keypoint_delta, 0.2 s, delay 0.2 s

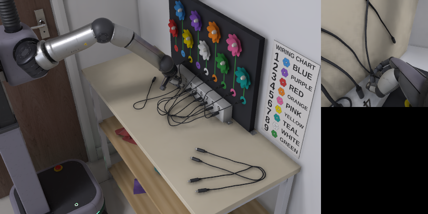R 39 986 1398, 68 73 4, -46 38 80, 3, tips 15 27 91, 16 47 92, 6 38 53, -9 36 47. Base. Camera 1013, -3 62 79, 100 6 0

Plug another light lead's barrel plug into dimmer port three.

R502499501498501504502498497t501505498i501494497m500500500r500500500 B500500500
